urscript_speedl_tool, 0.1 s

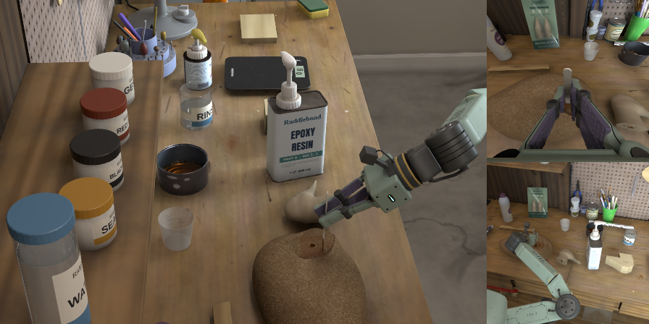R 149 931 1108, -81 59 -3, -4 0 100, 8. Base. Camera 1980, 0 59 81, 100 0 0

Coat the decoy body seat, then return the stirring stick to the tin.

speedl(in_tool([-0.003, 0.052, -0.004, 0.00, 0.00, 0.00]), a=5)
rq_move(255)
set_base([0.000, 0.000, 0.00])
